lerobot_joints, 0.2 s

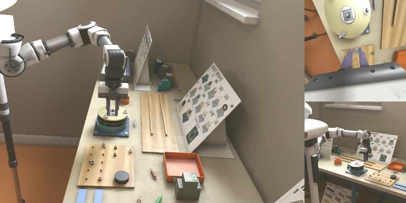R joints -29 109 87 104 71 88 15, 682 -205 134, 1 0 -100, 100 0 1, 20. Torso joints 607. Base. Camera 692 -1167 684, 13 88 -45, 99 -9 11
{"j1.pos": -28.9, "j2.pos": 108.8, "j3.pos": 86.9, "j4.pos": 103.6, "j5.pos": 71.3, "j6.pos": 88.4, "j7.pos": 14.9, "grip.pos": 18, "t1.pos": 606.9, "forward.pos": 0.0, "left.pos": 0.0, "turn_left.pos": 0.0}

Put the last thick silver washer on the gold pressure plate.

{"j1.pos": -37.4, "j2.pos": 108.7, "j3.pos": 85.1, "j4.pos": 109.1, "j5.pos": 70.9, "j6.pos": 88.7, "j7.pos": 17.9, "grip.pos": 16, "t1.pos": 606.9, "forward.pos": 0.0, "left.pos": 0.0, "turn_left.pos": 0.0}
